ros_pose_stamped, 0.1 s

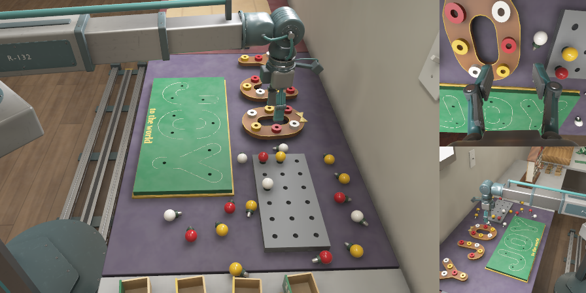R 610 -494 870, 0 0 -100, -64 -77 0, 56. Base. Camera -62 -899 1457, 54 49 -69, 67 -74 0
pose: {position: {x: 0.6102, y: -0.4945, z: 0.8700}, orientation: {x: 0.940, y: -0.341, z: -0.001, w: 0.001}}
gripper: {position: 0.0560}
base: {forward: 0.0000, left: 0.0000, turn_left: 0.000}

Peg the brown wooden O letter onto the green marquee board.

pose: {position: {x: 0.6186, y: -0.4964, z: 0.8420}, orientation: {x: 0.939, y: -0.345, z: -0.001, w: 0.001}}
base: {forward: 0.0001, left: 0.0001, turn_left: 0.000}
